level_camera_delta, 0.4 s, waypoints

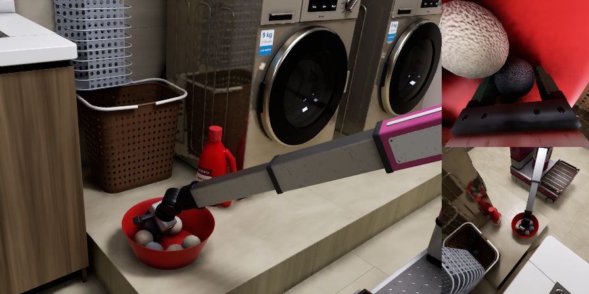R -171 921 1267, -39 84 38, -61 -54 58, 72. Camera 965, 3 42 91, 100 -7 0

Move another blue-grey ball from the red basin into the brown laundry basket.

R500500500500500500469
